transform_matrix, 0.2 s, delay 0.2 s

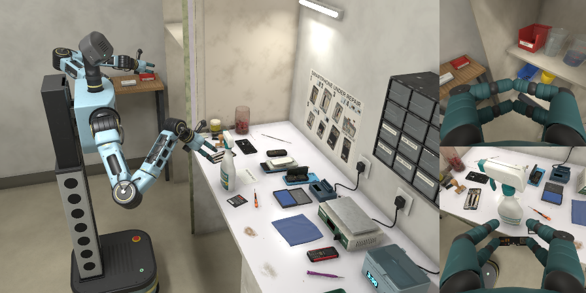R 465 -264 237, 64 25 -72, 36 -93 0, 41, tips 19 -29 131, 19 29 131, -19 31 131, -19 -30 131. L 356 603 319, 70 59 -41, 64 -77 0, 0, tips 19 6 108, 19 -7 108, -19 -6 108, -19 7 108. Base. Camera 97 -1647 1087, 25 83 -50, 96 -29 0
right matrix: 0.675 0.359 0.645 0.465 0.261 -0.933 0.246 -0.264 0.690 0.002 -0.724 0.237; gripper: 0.041; thumb: 0.019 -0.029 0.131; index: 0.019 0.029 0.131; middle: -0.019 0.031 0.131; ring: -0.019 -0.030 0.131
left matrix: 0.313 0.643 0.699 0.356 0.265 -0.766 0.586 0.603 0.912 0.002 -0.410 0.319; gripper: 0.000; thumb: 0.019 0.006 0.108; index: 0.019 -0.007 0.108; middle: -0.019 -0.006 0.108; ring: -0.019 0.007 0.108
base: 0.000 0.000 0.000

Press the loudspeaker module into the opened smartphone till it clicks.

right matrix: 0.675 0.359 0.645 0.465 0.260 -0.933 0.248 -0.264 0.691 0.001 -0.723 0.237; middle: -0.019 0.012 0.126; ring: -0.019 -0.013 0.127
left matrix: 0.313 0.644 0.699 0.355 0.264 -0.765 0.587 0.603 0.912 0.001 -0.409 0.320; index: 0.019 -0.005 0.108; middle: -0.019 -0.005 0.107; ring: -0.019 0.006 0.107
base: -0.012 0.071 0.003
